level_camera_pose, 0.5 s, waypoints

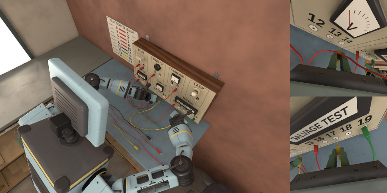R 248 1000 566, 30 73 62, 71 26 -66, 12. L 109 1000 702, 73 65 22, 63 -50 -60, 12. Base. Camera 1099, 0 81 59, 100 0 0
R562750392530573562571526434012 L527750425573565522563450440012 B500500500

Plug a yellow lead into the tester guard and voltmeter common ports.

R562750392530573562571526435000 L528750426572565523563451440000
